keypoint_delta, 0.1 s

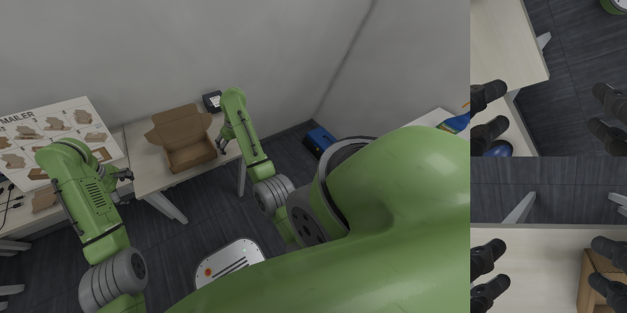R -15 577 446, -4 100 8, -87 0 -49, 74, tips 18 -45 147, 18 45 146, -18 45 146, -18 -45 147. L -416 577 237, -4 100 8, 11 8 -99, 74, tips 18 45 147, 18 -44 146, -18 -45 147, -18 45 146. Base. Camera 1472, 0 83 56, 100 0 0

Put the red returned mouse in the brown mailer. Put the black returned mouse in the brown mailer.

R500500500504500502496500498t500500500i500500500m500500500r500500500 L500500500500501496499500504t500500499i500500500m500500500r500500500 B507536500
